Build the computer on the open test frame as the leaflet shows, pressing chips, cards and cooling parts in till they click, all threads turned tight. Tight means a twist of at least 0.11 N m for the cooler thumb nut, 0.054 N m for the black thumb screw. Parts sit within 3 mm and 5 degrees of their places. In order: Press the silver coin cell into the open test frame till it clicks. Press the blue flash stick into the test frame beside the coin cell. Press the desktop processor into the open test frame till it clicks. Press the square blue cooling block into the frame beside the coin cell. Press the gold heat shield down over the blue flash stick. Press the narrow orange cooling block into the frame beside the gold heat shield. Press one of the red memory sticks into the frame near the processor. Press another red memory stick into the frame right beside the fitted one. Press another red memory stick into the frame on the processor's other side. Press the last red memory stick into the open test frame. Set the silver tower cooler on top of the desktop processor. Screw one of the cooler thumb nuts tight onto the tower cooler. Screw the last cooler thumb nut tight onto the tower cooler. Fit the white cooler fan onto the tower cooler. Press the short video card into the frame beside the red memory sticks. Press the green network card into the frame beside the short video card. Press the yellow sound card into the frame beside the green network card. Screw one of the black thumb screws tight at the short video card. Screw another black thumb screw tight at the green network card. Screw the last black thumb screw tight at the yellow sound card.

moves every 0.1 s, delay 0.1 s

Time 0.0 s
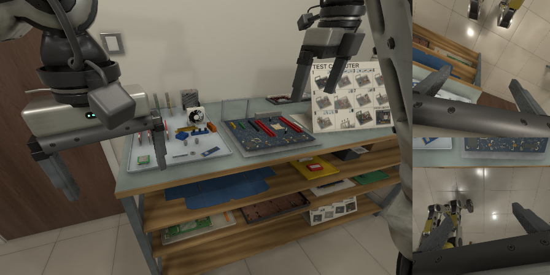C533 R559530344500600500588500548110e519470284 L467546295500600500412500452110e407505257 E471532

hold
B500500498
B500500492
B500500483
B500500474
R501500500 B500500466
B500500458
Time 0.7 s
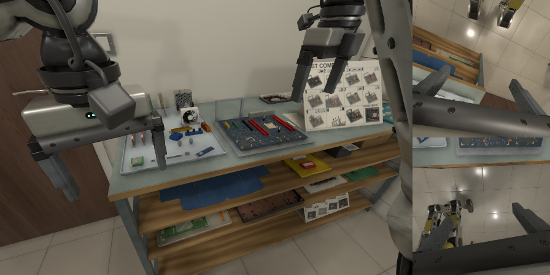C533 R559530344500600500588500548110e519470284 L467546295500600500412500452110e407505257 E471532

L501500500 B500500451
R501500500 B500500444
B500500438
R501500499 B500500432
B500500427
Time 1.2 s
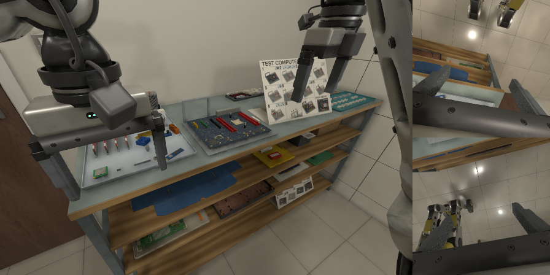C533 R560530343500600500588500548110e519470284 L467546295500600500412500452110e407505257 E471532

B500500423
B500500420
B500500418
B500500417
L501500500 B500500416
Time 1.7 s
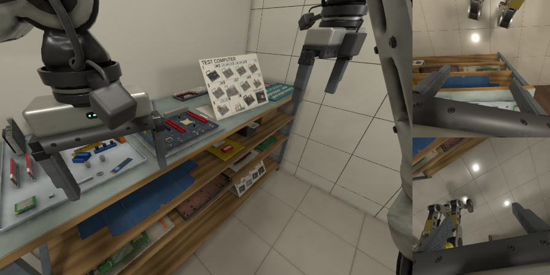C533 R560530343500600500588500548110e519470284 L467546295500600500412500452110e407505257 E471532

B500500416
B500500417
B500500419
B500500422
B500500426
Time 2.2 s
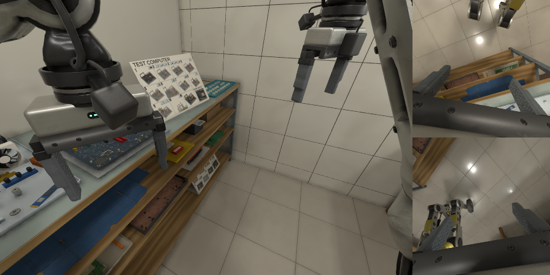C533 R560530343500600500588500548110e519470284 L467546295500600500412500452110e407505257 E471532

L499500500 B500500431
B500500437
B500500443
B500500449
B500500456
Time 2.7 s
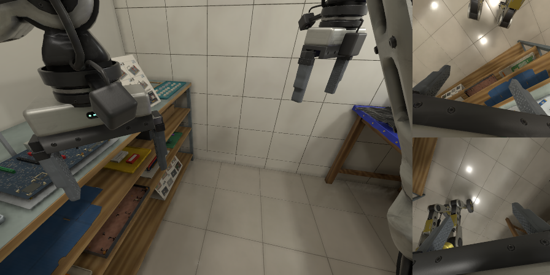C533 R560530343500600500588500548110e519470284 L467546295500600500412500452110e407505257 E471532

R499500500 B500500464
B500500473
R499500501 B500500481
L499500500 B500500489
R499500500 B502500496
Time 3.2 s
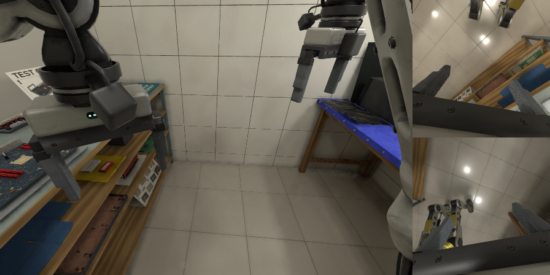C533 R560530343500600500588500548110e519470284 L467546295500600500412500452110e407505257 E471532

R499500500 B509500500
B521500501
B533500500
B543500500
B552500499
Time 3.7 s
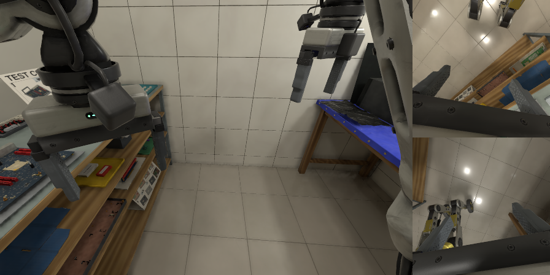C533 R559530344500600500588500548110e519470284 L467546295500600500412500452110e407505257 E471532

B559500499
B564500500
B567500500
B568500500
B566500499
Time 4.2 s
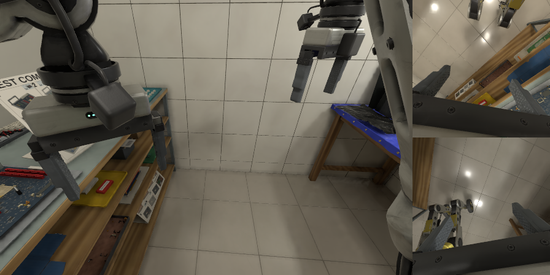C533 R559530344500600500588500548110e519470284 L467546295500600500412500452110e407505257 E471532

B562500499
B557500500
B550500500
B541500500
B530500500
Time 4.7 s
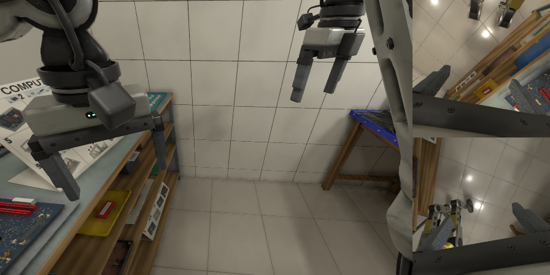C533 R559530344500600500588500548110e519470284 L467546295500600500412500452110e407505257 E471532

B519500500
B508500501
B501500511
B499500528
L499500499 B499500545
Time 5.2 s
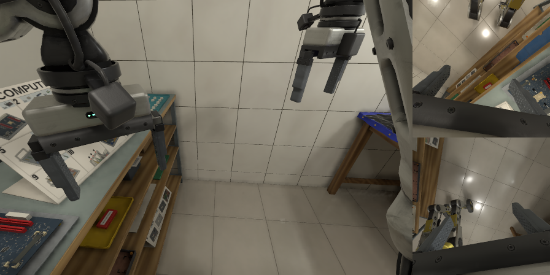C533 R559530344500600500588500548110e519470284 L467546295500600500412500452110e407505257 E471532

R497500501 B500500555
B501500555
B501500546
L500500500 B500500530
R502500500
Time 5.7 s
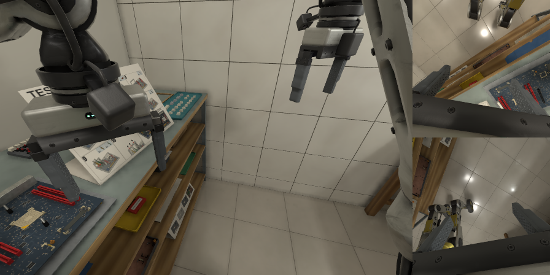C533 R559530344500600500588500548110e519470284 L467546295500600500412500452110e407505257 E471532

R503500499 L501500500
hold
R500500500
hold
hold
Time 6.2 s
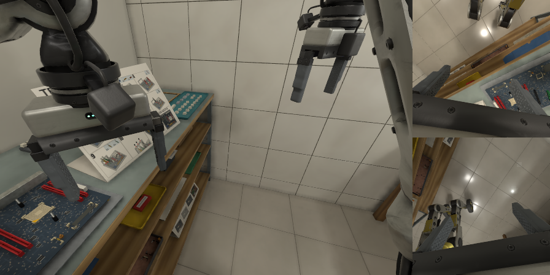C533 R559530344500600500588500548110e519470284 L467546295500600500412500452110e407505257 E471532

hold
E504501
E521503
E549508
E582513
E613518
E636522
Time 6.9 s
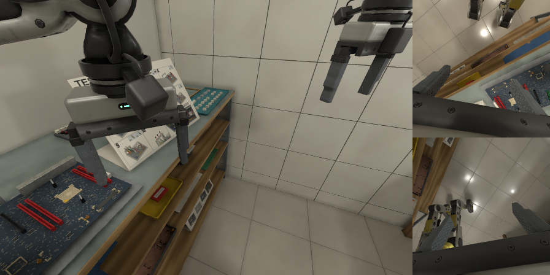C535 R577530332500600500594500533110e528469280 L478546300500600500406500467110e413504272 E480534

E651525
E655525
E648524
E630521
E603517
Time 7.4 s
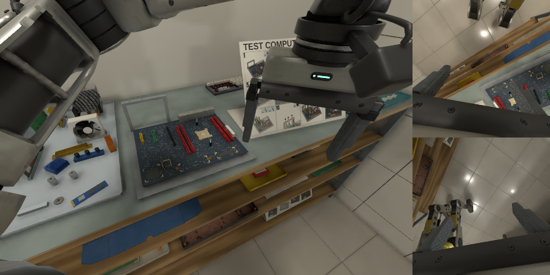C542 R629527249500600500591500459110e557466246 L535543294500600500409500541110e468502320 E524541

E569511
hold
hold
hold
hold
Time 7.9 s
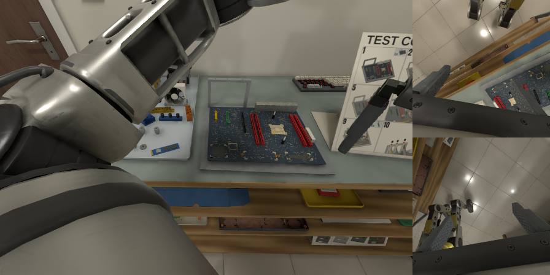C545 R627526201500600500569500428110e559465224 L556542277500600500431500572110e504500325 E546545

hold
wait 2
L494502505500496500460
L486505510500491500460
L475510519500484500460
L466514526500479500464
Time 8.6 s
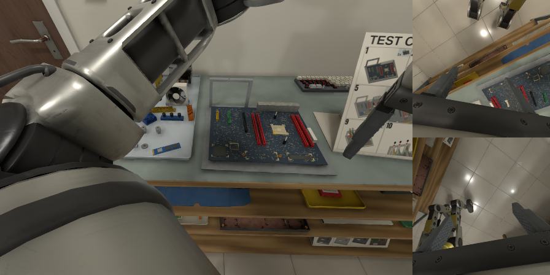C545 R627526200500600500569500428110e559465224 L554542279500600500427500568070e502501328 E546545

L460515530500475500500
L457516531500474500500
L456516531500473501500e446509520
L456517531500473501500e444509515
L457516531500473501500
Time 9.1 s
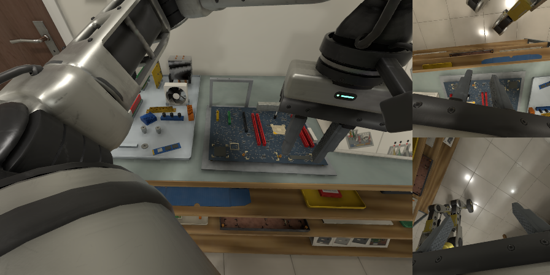C545 R627526200500600500569500428110e560465224 L533551294501600500404500530034e478505340 E546545

L456516530500473500500
L456516530500473500500
L455516530500473501500
L455517529500473501500
L455517528500474501500
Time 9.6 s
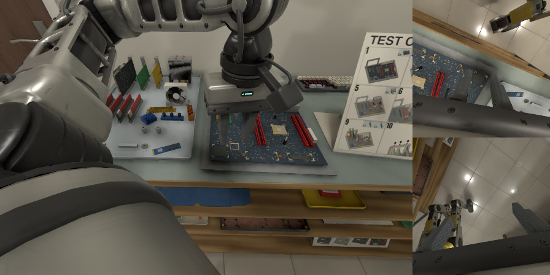C545 R627526200500600500569500428110e560465224 L510559311500600500402500480034e446515342 E546545

L454516528500474500500
L454516527500473500500
L453516526501473501500
L452517524500473501500
L451517522500473501500e458520456
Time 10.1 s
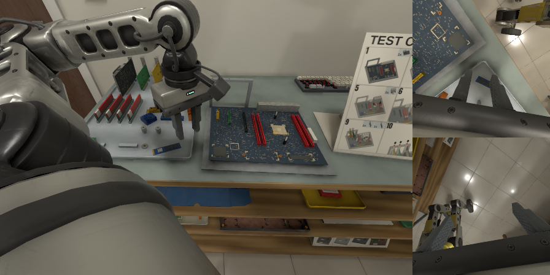C545 R627526200500600500569500428110e560465224 L485568325500600500423500436034e415527328 E546545

L451516520500473501500e463520455
L452515515501474500500
L454515509501476500500
L465511504500482501500
L477507502500488501500e490496478
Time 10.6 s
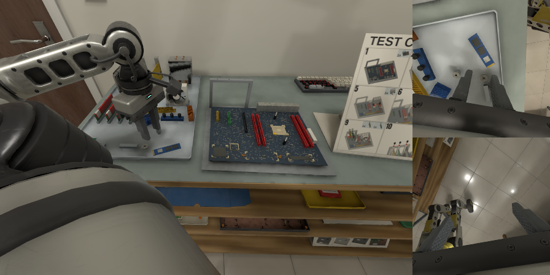C545 R627526200500600500569500428110e560465224 L460577334501600500462500408034e396537304 E546545

L489503501e495493489
hold
hold
L501500500500500500500
L500501500
L500504499
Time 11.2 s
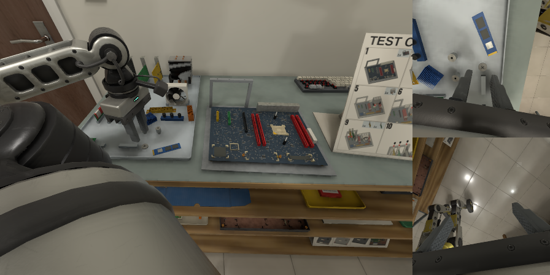C545 R627526200500600500569500428110e560465224 L454579334500600500472500404034e393535298 E546545

L500508499
L501515499
L502520498500501500500
L501520498
L501517499
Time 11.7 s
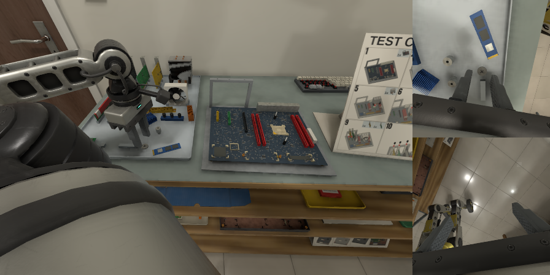C545 R627526200500600500569500428110e559465224 L454584334500600500472500404034e392535297 E546545

L500512500
L500507500
L500503500
hold
hold
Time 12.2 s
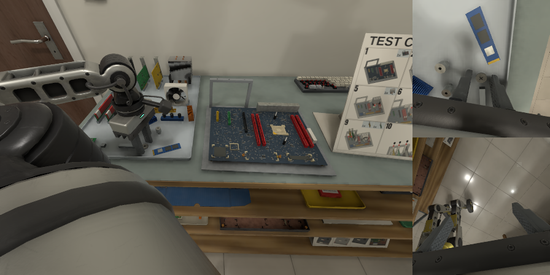C545 R627526200500600500569500428110e559465224 L454590334500600500471500404034e392534297 E546545

L500502500500500500480
hold
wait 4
L500498500
L502493500
L509486500500499500500e503503509
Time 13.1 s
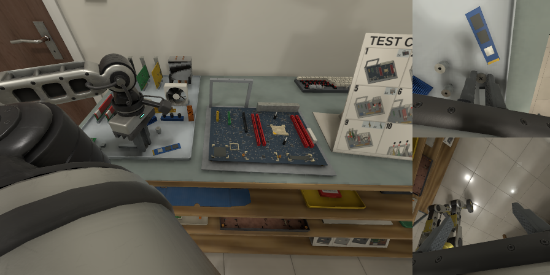C545 R627526200500600500569500428110e560465224 L454590333500600500471500404019e392534297 E546545

L520483499500498500500e510502522
L535485499500496500500e517497537
L548489499500495500500e528491551
L555493498500494500500
L556494498500494500500
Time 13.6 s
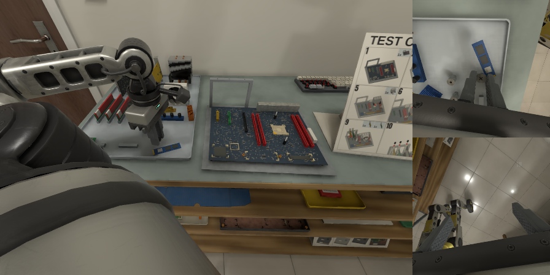C545 R627526200500600500569500428110e560465224 L468583333500600500476500403019e400532312 E546545

L557494497500494499500
L557494498500494499500
L557494498500494500500
L556495497500494500500e557486530
L551498497500494499500
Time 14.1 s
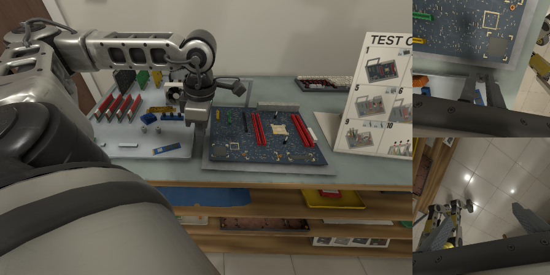C545 R627525200500600500569500428110e559465224 L495579332500600500486500401019e427526337 E546545

L543501498500495499500
L528504499500497499500
L514505500
L505504500
hold
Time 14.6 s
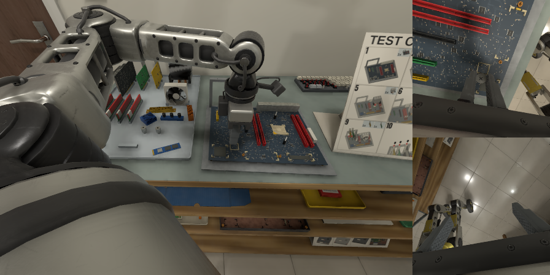C545 R627526200500600500569500428110e559465224 L517580331500600500494500400019e446523344 E546545

hold
hold
L500502500
L502505499
L503507498
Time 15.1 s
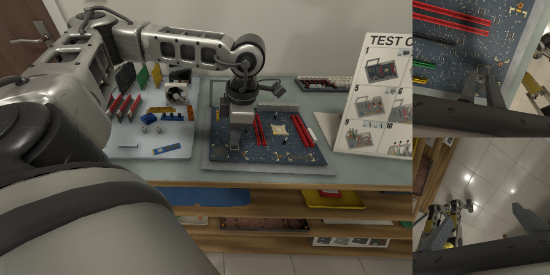C545 R627526200500600500569500428110e559465224 L518581331500600500494500400019e446523344 E546545

L503506498
L501505499
L500505500
L500506500
L500506500
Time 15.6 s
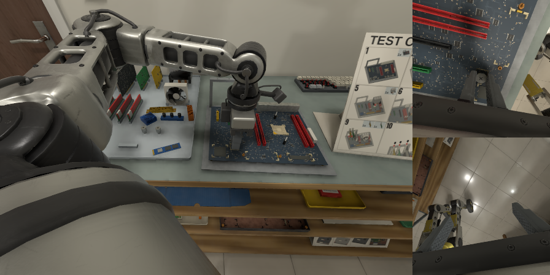C545 R627526200500600500569500428110e560465224 L519584330500600500494500400019e448524344 E546545

L500505500
L500504500
hold
hold
L500502500500499500510
L500502500500499500506
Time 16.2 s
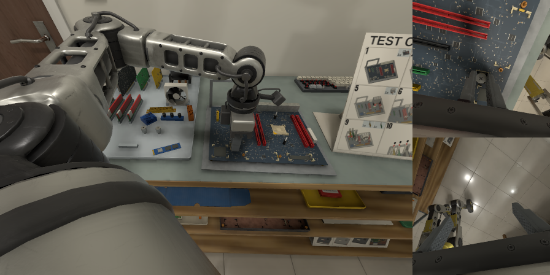C545 R627526200500600500569500428110e560465224 L519586330500600500494500400019e448525344 E546545

hold
hold
hold
L500496500
L500493500
L500494500
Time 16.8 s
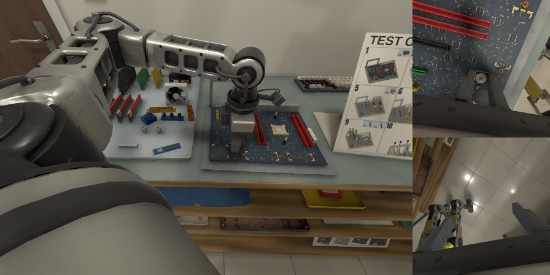C545 R627526200500600500569500428110e559465224 L519586330500600500495500400025e448525344 E546545

L499497500
hold
hold
L500500500500500500476
hold
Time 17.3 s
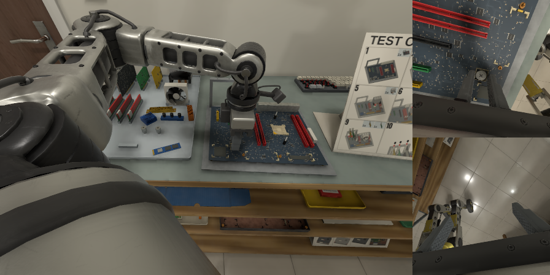C545 R627526200500600500569500428110e559465224 L518584330500600500495500400025e448524344 E546545

hold
hold
L500501500
L500503500
L500507500
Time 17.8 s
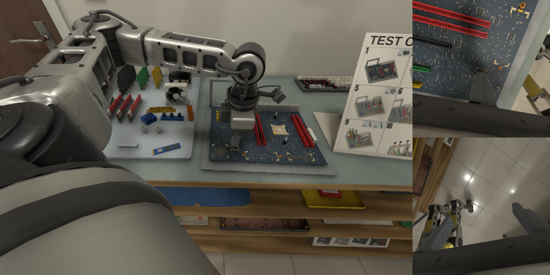C545 R627526200500600500569500428110e559465224 L518584330500600500495500400000e448524344 E546545

L500510500
L500511500
L500511500
hold
hold
hold
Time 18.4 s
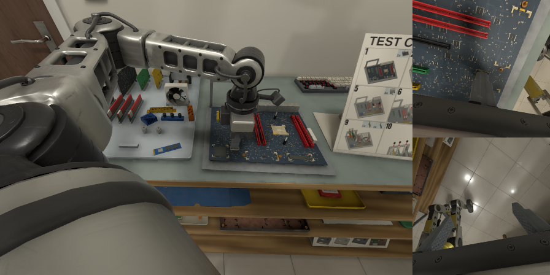C545 R627526200500600500569500428110e560465225 L519586331501600501495501400000e448525344 E546545

L500507500
L499502500
L496494500
L489486501500498500500
L476484501500494500500
L464490500500491500534
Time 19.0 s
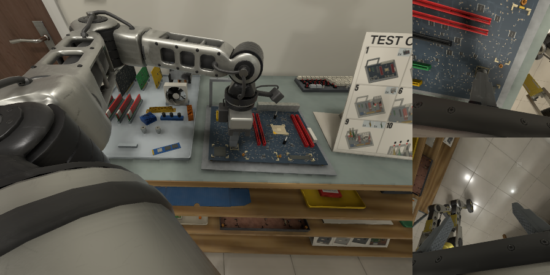C545 R627526200500600500569500428110e559465224 L516583330500600500496500400000e445524343 E546545

L454497501500489500500
L449500501500487500500
L447501501500487500500
L447502501500487501500
L449502501499487501500
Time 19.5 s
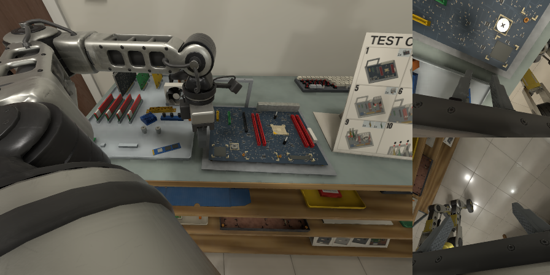C545 R627526200500600500569500428110e560465224 L495581331501600500515500401034e420527333 E546545

L453502501499488500500e459512457
L464502501500491500500e472510466
L477501500500494501500e483508478
L489501500
hold
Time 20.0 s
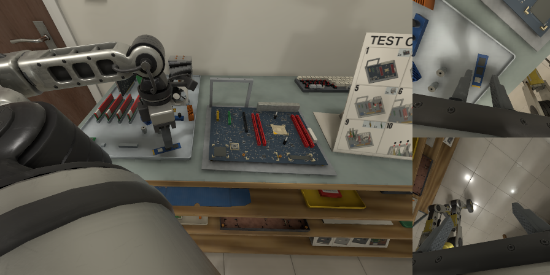C545 R627526200500600500569500428110e560465224 L471582331500600500535500406034e401532314 E546545

L499500500500500500500
hold
L500500500
L501501500
L501505500
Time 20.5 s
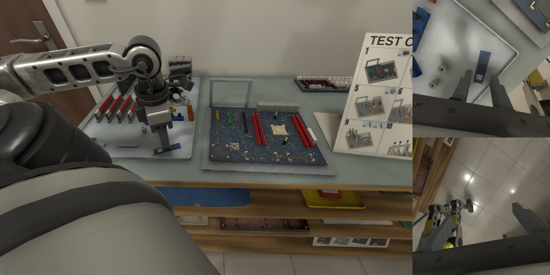C545 R627526200500600500569500428110e560465224 L470582331500600500536500407034e401533313 E546545

L500510500
L500516500
L500519501
L500516501
L500510500
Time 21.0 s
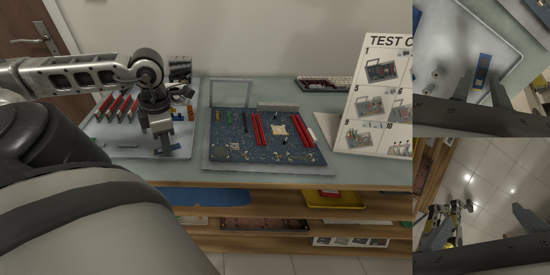C545 R627526200500600500569500428110e560465224 L470588331500600500536500407034e401532313 E546545

hold
hold
hold
L500502500500500500480
hold
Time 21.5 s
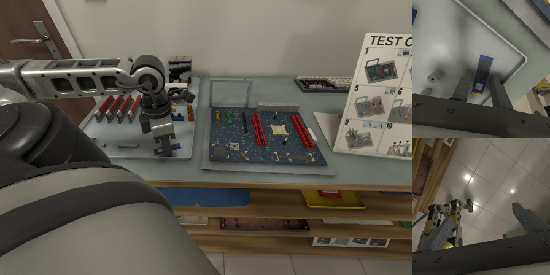C545 R627526200500600500569500428110e560465224 L470590331500600500535500406032e401532313 E546545

hold
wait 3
L500497500
L501492500500501500500
L504486499500507500500
L509483498500514500500
